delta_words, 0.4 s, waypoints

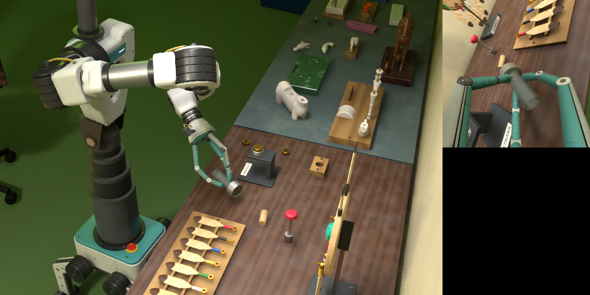R 20 1034 1182, 48 55 -68, -45 82 35, 25, tips 0 -17 197, 17 9 199, -18 9 199. Base. Camera 1088, 0 61 79, 100 0 0

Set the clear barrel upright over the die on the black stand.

R right 16 up 51 away 18 tipnear 18 ccw 31 tipleft 33 close 15t500516495i472487488m527487489 B500500500
